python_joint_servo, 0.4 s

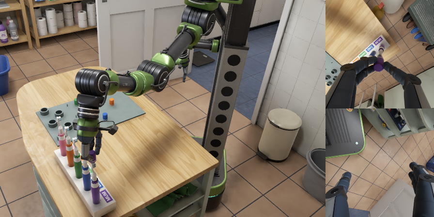R joints 0 -48 138 0 -109 0, 184 -219 760, 37 0 -93, 93 0 37, 126, tips 0 -75 146, 12 74 147, -12 74 147. L joints 66 67 52 -13 -85 -160, 363 893 1096, 0 -8 -100, 4 100 -8, 13, tips 0 15 145, 12 -14 146, -12 -16 147. Torso joints 566. Base. Camera 103 1579 1806, 6 -80 -59, -99 -12 6
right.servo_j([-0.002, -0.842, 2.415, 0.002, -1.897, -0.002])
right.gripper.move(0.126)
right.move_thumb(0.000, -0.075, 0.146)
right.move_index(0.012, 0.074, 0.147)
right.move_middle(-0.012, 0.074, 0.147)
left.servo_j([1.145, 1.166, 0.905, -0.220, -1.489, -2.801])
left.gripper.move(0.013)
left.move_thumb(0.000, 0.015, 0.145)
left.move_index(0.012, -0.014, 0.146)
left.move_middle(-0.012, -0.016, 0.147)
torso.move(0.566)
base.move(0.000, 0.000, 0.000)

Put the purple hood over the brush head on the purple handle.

right.servo_j([-0.003, -0.841, 2.415, 0.002, -1.897, -0.001])
left.servo_j([1.145, 1.158, 0.910, -0.222, -1.483, -2.797])
left.gripper.move(0.001)
left.move_thumb(0.000, -0.001, 0.138)
left.move_index(0.012, -0.002, 0.141)
left.move_middle(-0.012, 0.000, 0.141)
